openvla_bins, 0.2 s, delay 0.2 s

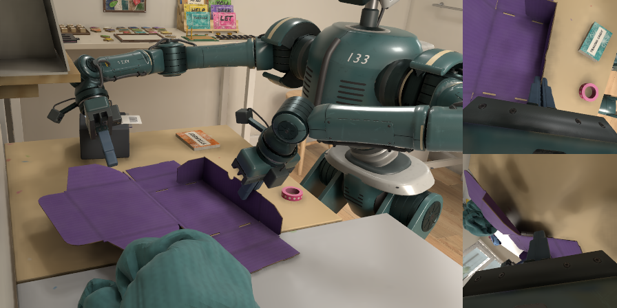R -248 13 1016, 34 91 -23, -23 32 92, 0. L 29 73 943, -35 62 70, 81 -17 56, 2. Base. Camera 1275, 7 -92 -39

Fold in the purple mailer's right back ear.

130 146 122 122 111 132 1 128 128 128 128 128 128 0 128 128 128
